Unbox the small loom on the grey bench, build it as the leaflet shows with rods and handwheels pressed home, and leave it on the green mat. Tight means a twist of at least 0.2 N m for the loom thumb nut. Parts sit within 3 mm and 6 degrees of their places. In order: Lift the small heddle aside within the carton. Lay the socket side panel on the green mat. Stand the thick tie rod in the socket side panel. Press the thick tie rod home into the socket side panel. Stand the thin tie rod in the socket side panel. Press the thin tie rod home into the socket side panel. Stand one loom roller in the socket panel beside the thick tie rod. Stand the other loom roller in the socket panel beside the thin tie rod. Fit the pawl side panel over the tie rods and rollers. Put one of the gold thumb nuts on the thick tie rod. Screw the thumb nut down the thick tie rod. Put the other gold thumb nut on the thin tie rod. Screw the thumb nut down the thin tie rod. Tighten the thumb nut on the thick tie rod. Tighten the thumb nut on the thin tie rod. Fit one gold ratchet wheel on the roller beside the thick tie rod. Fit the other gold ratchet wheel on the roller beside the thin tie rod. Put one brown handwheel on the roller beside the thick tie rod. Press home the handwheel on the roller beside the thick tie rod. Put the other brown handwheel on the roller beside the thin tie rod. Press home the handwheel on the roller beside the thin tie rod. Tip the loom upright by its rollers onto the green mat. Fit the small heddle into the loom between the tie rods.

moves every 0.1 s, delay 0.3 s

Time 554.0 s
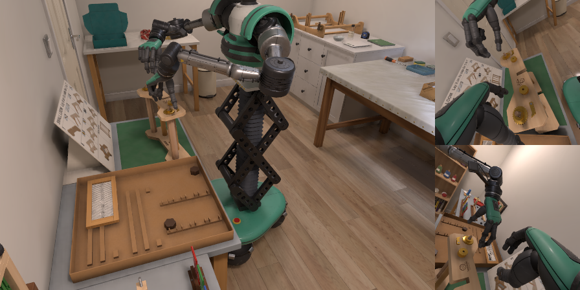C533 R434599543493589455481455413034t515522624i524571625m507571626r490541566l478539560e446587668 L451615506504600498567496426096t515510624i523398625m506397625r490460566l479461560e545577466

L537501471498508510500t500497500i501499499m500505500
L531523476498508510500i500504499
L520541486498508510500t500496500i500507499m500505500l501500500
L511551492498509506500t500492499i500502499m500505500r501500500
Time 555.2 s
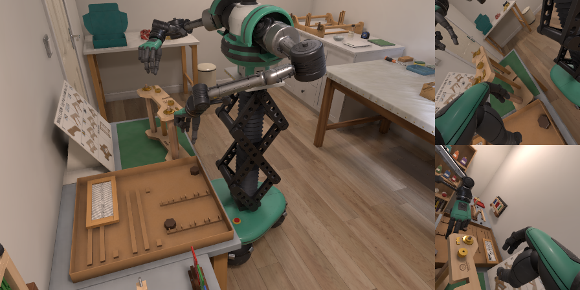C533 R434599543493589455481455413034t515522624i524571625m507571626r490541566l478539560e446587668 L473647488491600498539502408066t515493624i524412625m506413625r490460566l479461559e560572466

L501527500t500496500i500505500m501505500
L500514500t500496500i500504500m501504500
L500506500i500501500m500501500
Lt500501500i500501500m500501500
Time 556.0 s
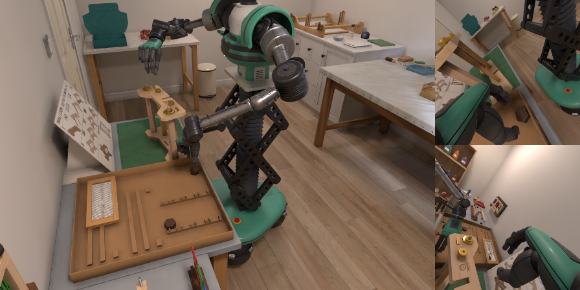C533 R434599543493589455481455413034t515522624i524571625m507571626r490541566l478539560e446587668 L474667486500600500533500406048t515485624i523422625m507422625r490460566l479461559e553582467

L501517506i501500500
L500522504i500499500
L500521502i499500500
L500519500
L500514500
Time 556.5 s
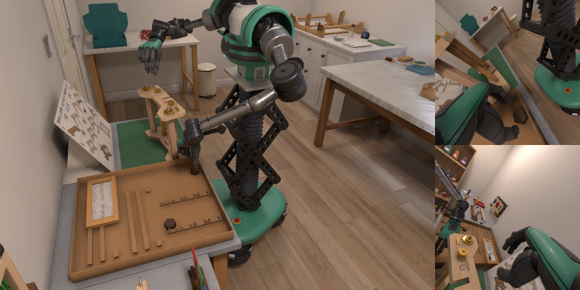C533 R434599543493589455481455413034t515522624i524571625m507571626r490541566l478539560e446587668 L475672488500600500532500405046t515484624i524423626m506423625r490460566l479461559e551584468

L500510500
L500505501
L500502500
hold
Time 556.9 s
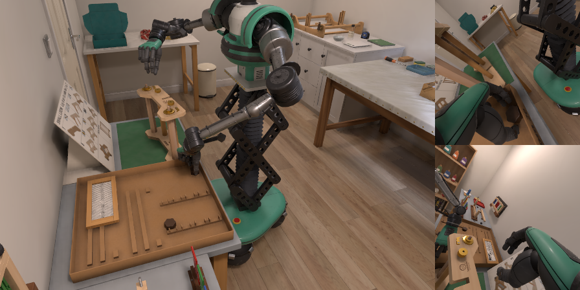C533 R434599543493589455481455413034t515522624i524571625m507571626r490541566l478539560e446587668 L474680488500600500532500405046t515484624i523423625m506423625r490460566l479461559e549588469

hold
L501500500
L501500500500499500500t500497500i500503500m500503500
L501500500t500495500i500505500m500505500
Li500505500m500505500
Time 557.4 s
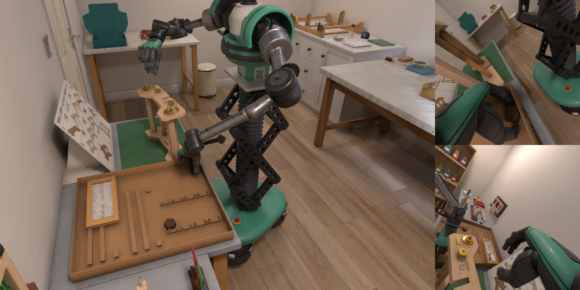C533 R434599543493589455481455413034t515522624i524571625m507571626r490541566l478539560e446587668 L474681488500600499532499405046t515484624i523423625m506423625r490460566l479461559e549588469

Lt500496500i500505500m500505500
Lt500496500i500505500m500505500
Lt500496500i500505500m500505500
Lt500501500i501500500m500505500
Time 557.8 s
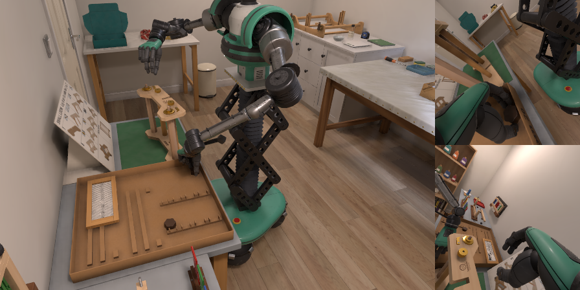C533 R434599543493589455481455413034t515522624i524571625m507571626r490541566l478539560e446587668 L475681488500600500533499406036t515479624i523428626m506429625r490460566l479461559e549588469

Lt500497499i500502499m500501499
Lt501491498i500504499m500502499r500500499l500500499
Lt501487498i499506499m500503499r500500497l500500497
Lt501489498m500504499
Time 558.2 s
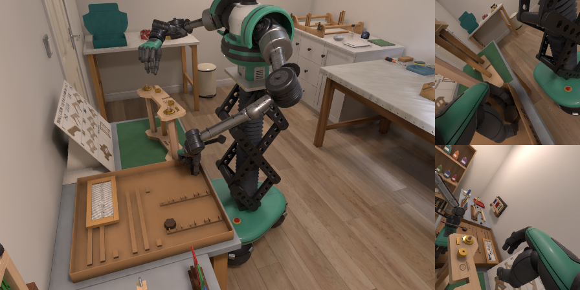C533 R434599543493589455481455413034t515522624i524571625m507571626r490541566l478539560e446587668 L475681488500600500533499406033t515479625i524431625m506433625r490460566l479461559e549588469

Lm500505498r500500497l501500497
Li499507498r500500497
Lt501489498l501499498
Lr500500497l500500498
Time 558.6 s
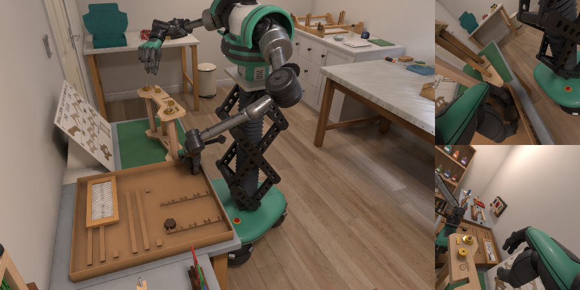C533 R434599543493589455481455413034t515522624i524571625m507571626r490541566l478539560e446587668 L475681488500600500533499406031t515477624i524431626m507432625r490460563l479461556e549588469

Ri500501500 Ll500500498
Rt515506500i501512501m500505501r500500501 Lr499500497l500500498
Rt540526492i502533498m500526504r500498515l501499504 Ll500499498
Rt550546477i503555484m499557495r496523547l497508529
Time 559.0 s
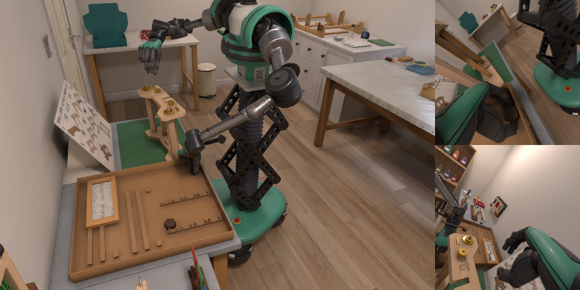C533 R434599543493589455481455413034t515522624i524571625m507571626r490541566l478539560e446587668 L475681488500600500533499406030t515477624i524431625m507433625r491460560l479460554e549588469

Rt534559461i502552475m498569479r493575548l487543544 Lr500499499l500499499
Rt499559456i500532480m498551474r493603510l479576523
Rt487537471i500513489l485572494
Rt489516487i500508492m499508491l495540481 Lr500499499l500499499
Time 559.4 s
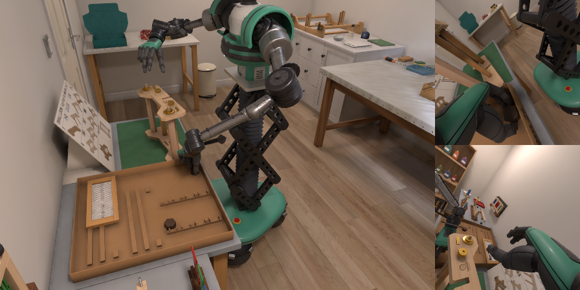C533 R434599543493589455481455413046t570566603i527626612m506629622r486566616l475549593e446587668 L475681488500600500533499406030t515477624i524431625m507433625r490460557l479459552e549588469

Rt494504498r500508492l500513490
R500499502t497502500l501505496 L500498500
R497496510r500502499l501502498 L500491500t501488498r500498499
R493492520t498500501l500501498 L500480500
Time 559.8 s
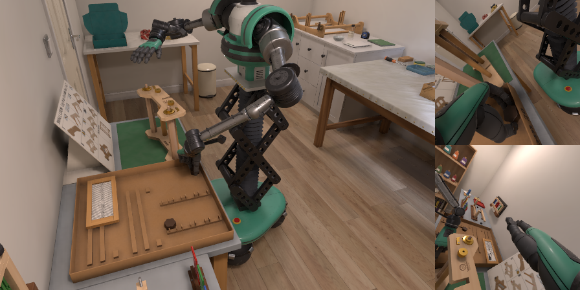C533 R434599543493589455481455413030t558603574i527643598m504653602r483643599l459621587e446587668 L475681488500600500533499406030t515477624i524431625m507433625r490459556l478458551e549588469

R489488531t499500500 L500467500t501487498
R486486539 L500457500t501487497i499507499
R484483545l500502498 L500450497m499505499
R483483547 L500447495t501486496i499508498
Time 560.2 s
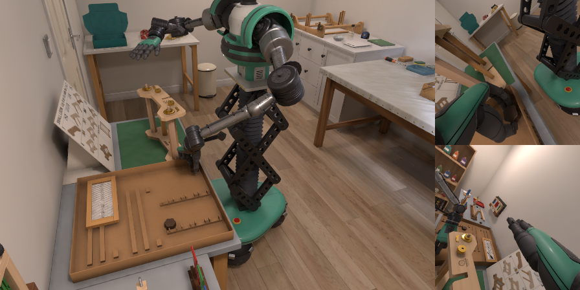C533 R431597550493589455481455413030t555604575i527643597m504654602r483645597l461621587e448585675 L475674488500600499533499406030t515477624i524431625m507433625r490457556l478458551e551584468

R483482547l499502497 L500445492t501486497m500506498
R483482547 L499445491
R483482548 L499445490
R483483547501500499500 L499446491
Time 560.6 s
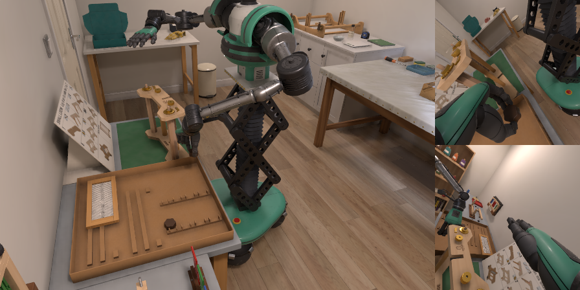C533 R425590569492589455481454413030t555604574i527643597m504654602r483645597l460623586e456579689 L475653486500600499533499406030t515476624i524431625m506432625r490457556l478458551e557575466

R484484544l500502498 L498446491
R485486539 L496446494
R489489530l500502497e513488511 L490448501
R492492521 L484452510500499500500
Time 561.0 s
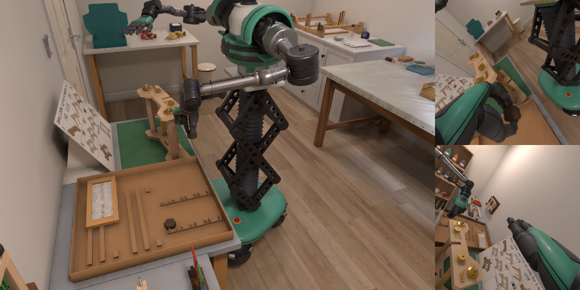C533 R418582588492589455481455413030t555604574i527644597m504654602r483645597l460622587e466574700 L474630483500600500533500406030t515477624i524431625m506433625r490457556l478458551e560569466

R496495511 L476462522500496500500
R498499504 L471474533500492500500
Rl500502498 L468486541500489500500e474512499
L467493543500488500500e472511500
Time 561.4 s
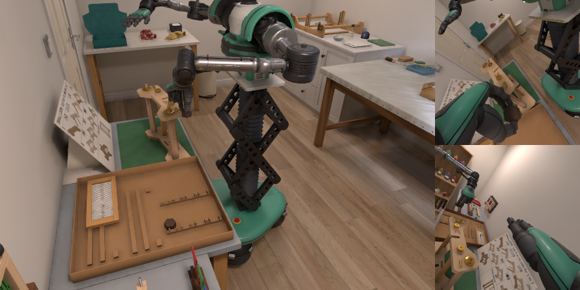C533 R415579597493589455481455413030t555604574i527644597m504654602r483645597l460622587e470570703 L468611486499600500535500406030t515477624i524431625m506433625r490457556l478458551e556569466

L467498545501487500500e470511501
Rl499502498 L467500545501486501500e470511502
L467501545501486501500
L467500544501486501500
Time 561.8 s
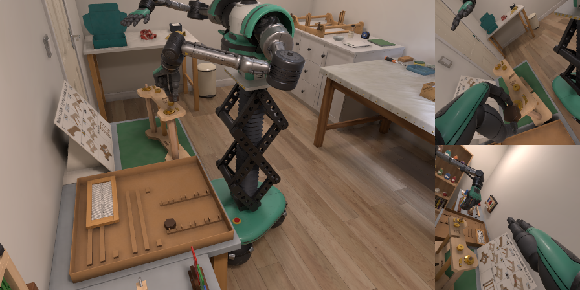C533 R415579597493589456481455413030t555604574i527644597m504654602r483645597l460623585e470570703 L455607503500600500550500413030t515477624i524431625m506433625r490457556l478458551e544574466

L468500546501486501500
L470500546500486501500
L471500547500487501500
L472500548501487501500
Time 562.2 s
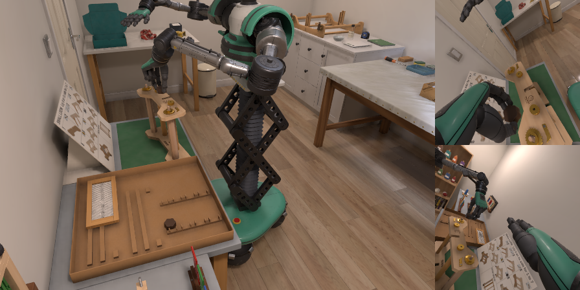C533 R415579597493589456481455413030t555604574i527644597m504654602r483645597l460623585e470570703 L441607522500600501566501425030t515477624i524431625m506433625r490457556l478458551e530579468

L473501549501486501500
L475501549501486501500e461502522
L476501550500487501500e460500526
L477503548500487501500e462499528
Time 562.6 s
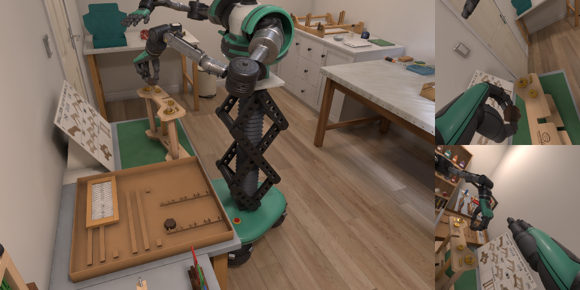C533 R415579597493589456481455413030t555604574i527644597m504654602r483645597l460623585e470570703 L430607541499600502579502438030t515477624i524431625m506433625r490457556l478458551e513582475

L482511539500490501500
L487520526501493500500
L494523512501496500500
L498519503
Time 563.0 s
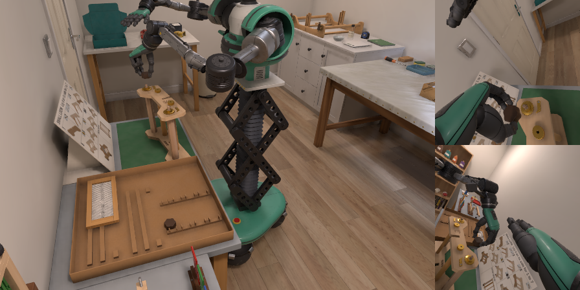C533 R415579598493589456481455413030t555604574i527644597m504654602r483645597l460623585e470570703 L421608560498600502588502452030t515477624i524431625m506433625r490457556l478458551e498582486

L501511500500499501500
hold
hold
L500500500
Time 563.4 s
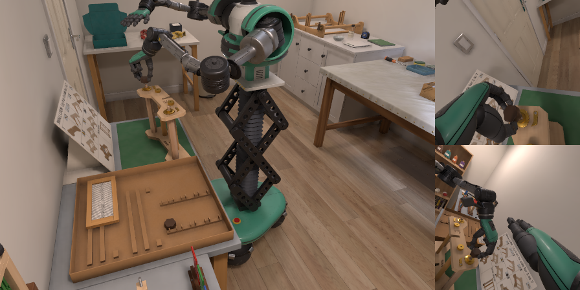C533 R415579597493589456481455413030t555604574i527644597m504654602r483645597l460623585e470570703 L419615563498600503590503456030t515477624i524431625m506433625r490457556l478458551e497585488

hold
L499502500
L499504500500500499500
L499505500
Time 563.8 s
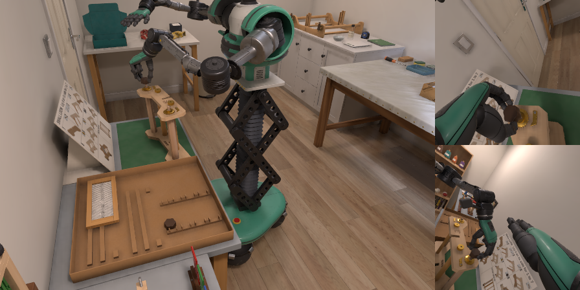C533 R415579597493589456481455413030t555604574i527644597m504654602r483645597l460623585e470570703 L419616563498600502590503456030t515477624i524431625m506433625r490457556l478458551e497585488

L500505500
L500505500
L501505500
L500499500
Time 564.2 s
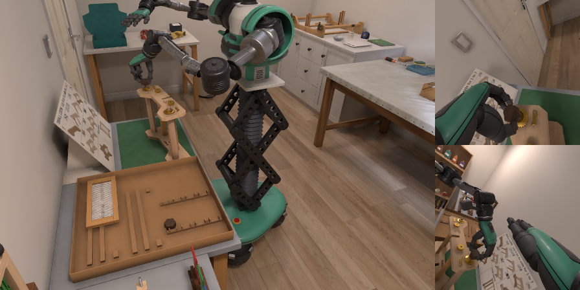C533 R415579597493589456481455413030t555604574i527644597m504654602r483645597l460623585e470570703 L419617563499600502590502456030t515477624i524431625m506433625r490457556l478458551e497586489

hold
hold
hold
hold
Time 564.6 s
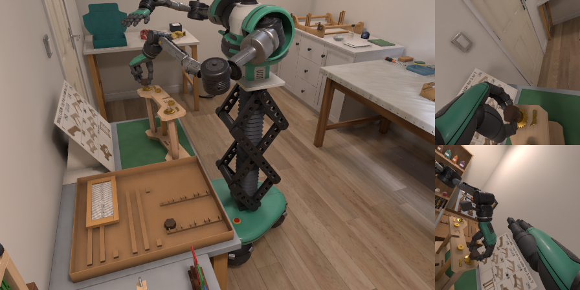C533 R415579597493589456481455413030t555604574i527644597m504654602r483645597l460623585e470570703 L419617563499600502590502456030t515477624i524431625m506433625r490457556l478458551e497586489

Lt503485497
hold
L501499500
L501498500
